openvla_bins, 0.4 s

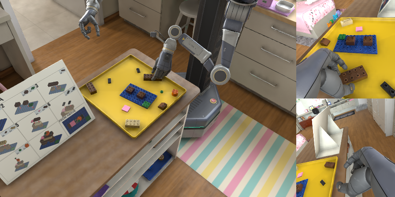R -283 -323 1243, 43 90 0, -84 40 -36, 23, tips 15 20 125, 15 73 125, 7 44 74, -10 41 66, -22 39 59. L 27 -122 1258, -44 58 69, 1 -76 65, 23, tips 15 -20 124, 15 -73 125, 6 -44 74, -10 -40 66, -21 -40 59. Base. Camera 916, 3 -64 -77

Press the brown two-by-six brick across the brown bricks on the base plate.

128 128 128 128 128 128 62 128 128 128 128 128 128 128 128 128 128 128 128 128 128 128 128 131 133 128 128 128 63 128 128 128 128 128 128 128 128 128 128 128 128 128 128 128 128 128 128
